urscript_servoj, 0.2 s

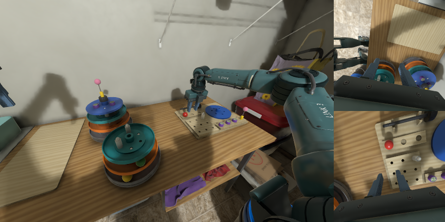R joints 110 51 -115 74 -78 78 20, 567 -370 128, 14 1 -99, 1 -100 -1, 36. L joints 133 42 -109 83 -60 105 130, 461 253 331, 0 -1 -100, 100 0 0, 54. Torso joints 273. Base. Camera 112 -33 463, 78 -31 -54, -37 -93 0
servoj([1.9256, 0.8860, -2.0019, 1.2973, -1.3561, 1.3531, 0.3501]) # right
rq_move(172) # right
servoj([2.3278, 0.7417, -1.8938, 1.4572, -1.0457, 1.8334, 2.2647]) # left
rq_move(130) # left
set_torso([0.273])
set_base([0.000, 0.000, 0.0000])

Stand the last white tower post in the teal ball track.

servoj([1.8872, 0.9179, -2.0107, 1.1754, -1.3460, 1.3155, 0.2038]) # right
